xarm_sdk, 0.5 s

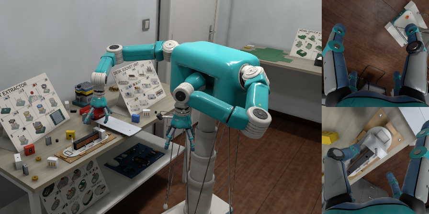R 497 -309 122, 6 2 -100, -24 97 1, 75, tips 0 -44 123, 93 0 112, 0 44 123, -96 0 109. L 438 224 218, 0 0 -100, 0 -100 0, 126, tips 0 73 123, 73 0 123, 0 -73 123, -73 0 123. Base. Camera 1302 1055 912, -61 -68 -41, -75 66 4
right.set_servo_cartesian([497.5, -309.1, 122.2, 179.7, 3.5, -166.4])
right.set_gripper_position(503)
right.move_thumb(0.0, -44.3, 123.3)
right.move_index(92.7, 0.0, 111.6)
right.move_middle(0.0, 43.7, 123.1)
right.move_ring(-95.9, 0.0, 108.9)
left.set_servo_cartesian([437.6, 223.8, 218.0, 180.0, 0.0, -0.1])
left.set_gripper_position(850)
left.move_thumb(0.0, 72.7, 123.1)
left.move_index(72.8, 0.0, 123.1)
left.move_middle(0.0, -72.8, 123.1)
left.move_ring(-72.8, 0.0, 123.1)
base.move(0.0, 0.0, 0.0)

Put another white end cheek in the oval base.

right.set_servo_cartesian([498.1, -309.1, 121.7, 179.7, 3.4, -166.4])
right.set_gripper_position(504)
right.move_index(95.4, 0.0, 108.8)
right.move_ring(-95.9, 0.0, 109.0)
left.set_servo_cartesian([438.3, 223.8, 217.7, 180.0, 0.1, -0.1])
base.move(62.8, 0.0, 0.0)
